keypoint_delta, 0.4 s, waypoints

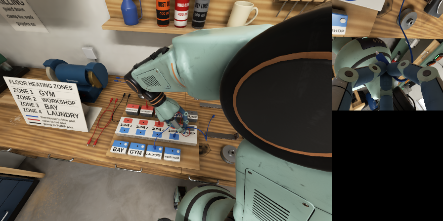R 69 428 215, 60 73 -32, 72 -67 -17, 1, tips 0 -10 147, 8 3 142, -7 1 142. Base. Camera 675, 0 82 58, 100 0 0

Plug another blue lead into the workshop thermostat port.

R461581478505491491498496492t500508496i485494490m515493489 B500500500
